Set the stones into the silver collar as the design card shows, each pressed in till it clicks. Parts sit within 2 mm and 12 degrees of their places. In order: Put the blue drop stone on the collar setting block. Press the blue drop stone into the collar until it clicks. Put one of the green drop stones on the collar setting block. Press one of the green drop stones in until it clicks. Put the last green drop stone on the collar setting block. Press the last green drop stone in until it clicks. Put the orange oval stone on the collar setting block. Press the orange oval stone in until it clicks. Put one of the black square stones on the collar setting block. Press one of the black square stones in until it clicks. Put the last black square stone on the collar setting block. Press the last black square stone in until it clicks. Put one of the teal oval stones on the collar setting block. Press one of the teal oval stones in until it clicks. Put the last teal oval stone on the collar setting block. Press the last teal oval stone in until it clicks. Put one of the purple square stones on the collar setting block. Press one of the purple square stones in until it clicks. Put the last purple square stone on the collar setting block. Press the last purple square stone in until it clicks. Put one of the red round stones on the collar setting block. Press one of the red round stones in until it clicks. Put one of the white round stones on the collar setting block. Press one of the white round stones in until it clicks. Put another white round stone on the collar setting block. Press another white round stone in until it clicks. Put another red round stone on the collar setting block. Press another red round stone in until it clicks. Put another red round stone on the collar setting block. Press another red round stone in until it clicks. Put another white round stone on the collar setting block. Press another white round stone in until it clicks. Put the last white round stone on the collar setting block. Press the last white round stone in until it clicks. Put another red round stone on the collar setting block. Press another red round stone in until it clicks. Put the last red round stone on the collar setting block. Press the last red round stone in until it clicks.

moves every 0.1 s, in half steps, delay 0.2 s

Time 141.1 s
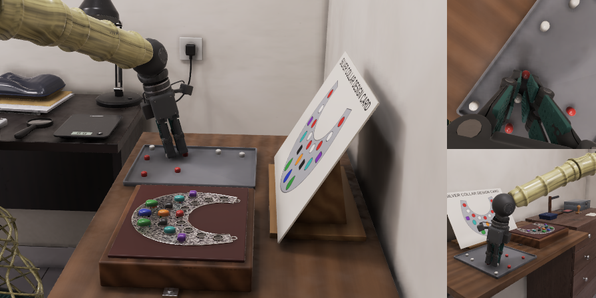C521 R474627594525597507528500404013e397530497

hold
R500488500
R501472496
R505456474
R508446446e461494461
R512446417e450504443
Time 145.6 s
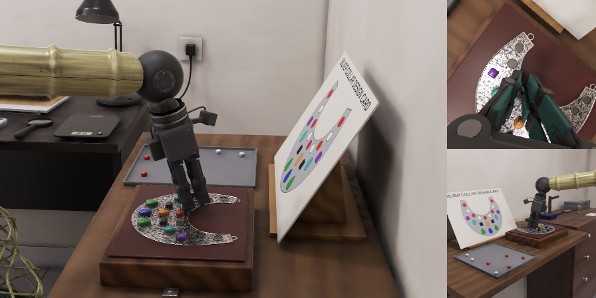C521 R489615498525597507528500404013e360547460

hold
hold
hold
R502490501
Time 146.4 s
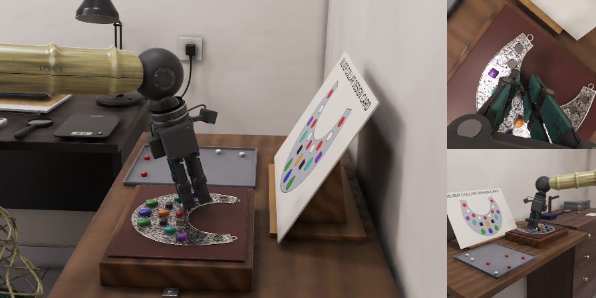C521 R489613498525597507528500404018e361546460

hold
R500500503
R500498503500500500482
hold
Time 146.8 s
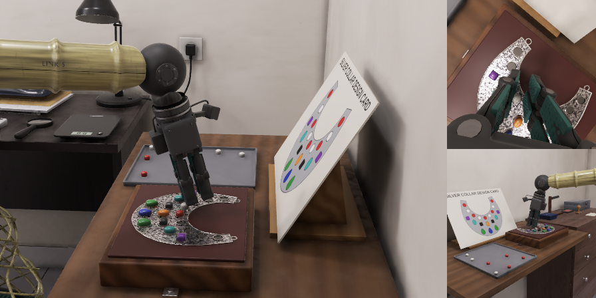C521 R490612498525597507528500404018e361546461

hold
hold
R499502502
R499508502
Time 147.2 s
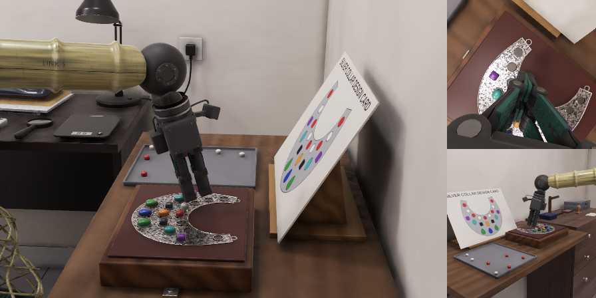C521 R490612498525597507528500404000e361546461

R499512502
R500512500
R502512501
R502516501e502512497
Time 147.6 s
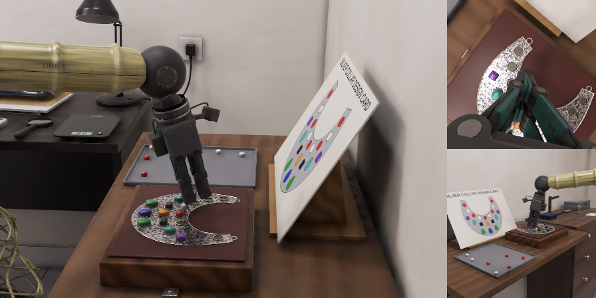C521 R490613498525597507528500404000e361546461

R500518500
hold
hold
R500504500
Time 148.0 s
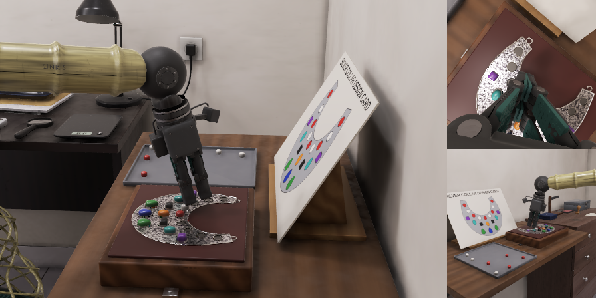C521 R490614498525597507528499404000e362547460

R501490506
R509472532
R516458562500502500521e528478523
R527464592500506500500e545472536
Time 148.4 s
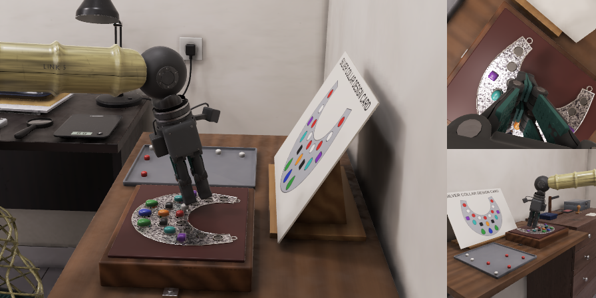C521 R490613499525597507528500404000e363545462

R533482609500508500500e557468547
R536494619500510500500e566468556
R535498621500512500500e566472559
R535500621500512500500e566476562
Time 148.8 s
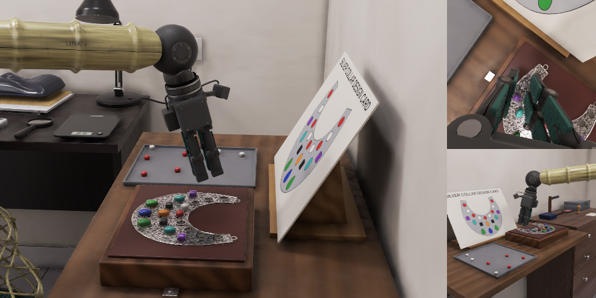C521 R496607519525597506524500403021e374539471

R535504621500512500500e568480566
R535510618500512500500e566482569
R535512618500512500500e567486574
R535514618500512497500e566488579
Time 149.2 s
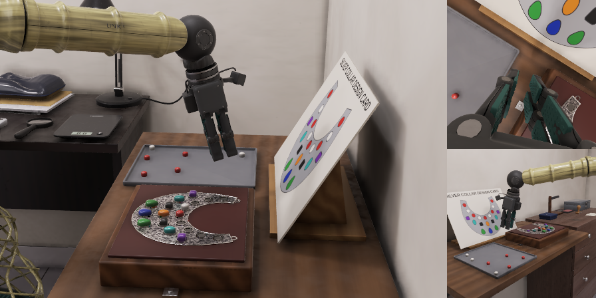C521 R504607544525597504515500401021e389534486

R535518618500512497500e564490582
R533522617500512500500e563496586
R533528614500514500500e560502587
R529532599501512498500e552506578
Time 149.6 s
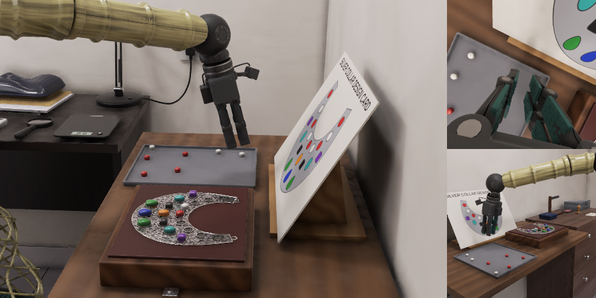C521 R513611573525597501505500400021e403532504

R523534579501512498500e541508565
R516534559501510498500e533512549
R510534540501508498500e525514533
R505530521
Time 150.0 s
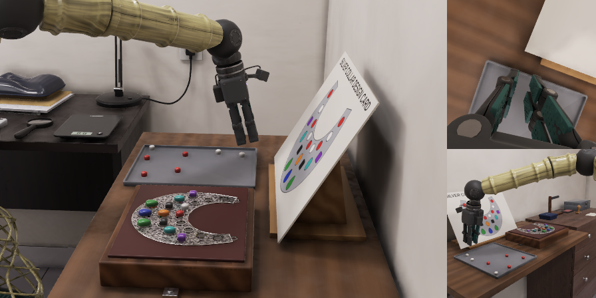C521 R518618589525597499496500400021e413534519

R501520508
R500508503
hold
hold
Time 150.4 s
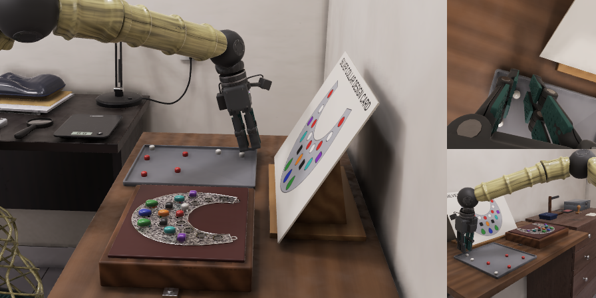C521 R519623594526597499494500400021e415536521

hold
hold
R499504502
R500510503497500500500
R500514503
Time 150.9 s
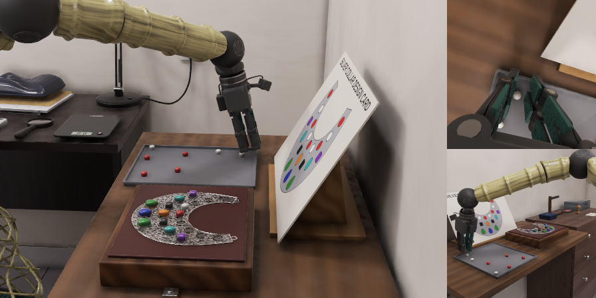C521 R519624594526597499494501400021e415536521

R499512502
R498510499
R498508499
hold
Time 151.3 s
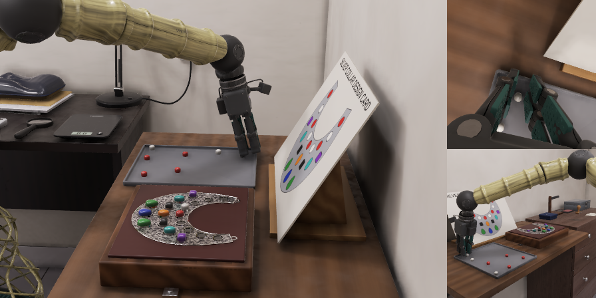C521 R519626594526597498494499400021e416537522

R500502500
R500500500500500500487
hold
hold
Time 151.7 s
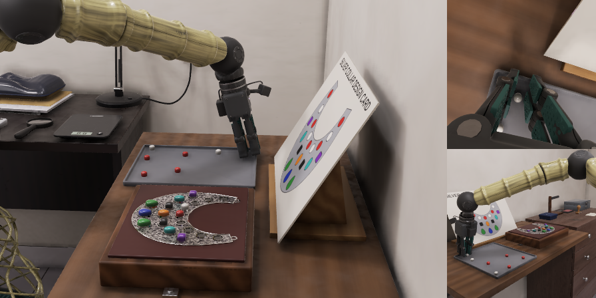C521 R519627594526597498494499400021e416537522

hold
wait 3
R500486500
R498472493e493494490
R491456471500502500500
